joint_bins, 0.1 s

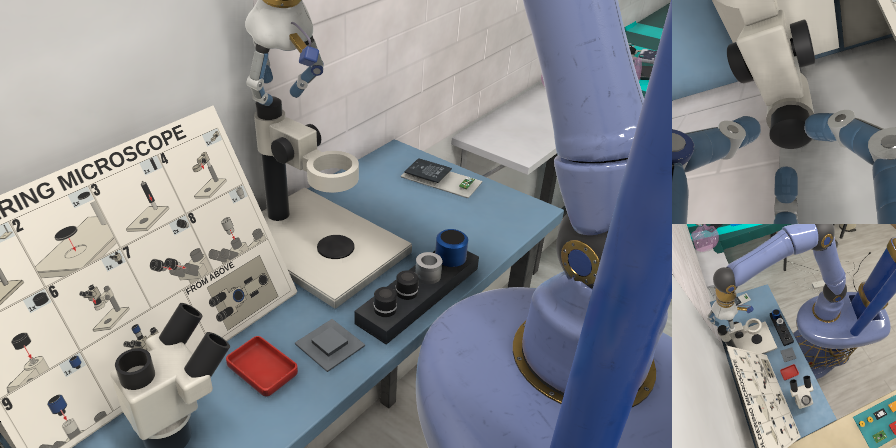R joints -3 20 18 87 -13 60 -34, 574 133 263, 27 0 -96, 51 85 14, 40, tips 0 -28 146, 25 11 145, -24 16 145. Torso joints 472. Base. Camera -267 510 678, 70 -40 -59, -50 -86 -2

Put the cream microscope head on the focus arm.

128 128 128 128 128 128 128 81 128 127 128 128 128 128 128 128 128 128 128 128 128
